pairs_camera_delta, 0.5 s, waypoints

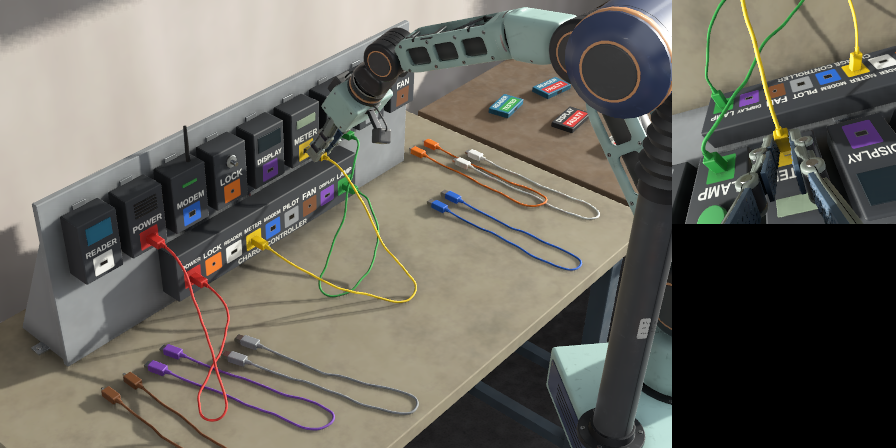R -25 -135 1892, -40 46 79, -68 43 -59, 15. Base. Camera 1209, 0 -81 -58

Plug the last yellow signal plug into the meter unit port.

position x=-3 y=+2 z=+4 rotation rx=+0.1 ry=-0.1 rz=+0.1 grip=-15 | base forward=+1 left=+1 turn_left=+0.0
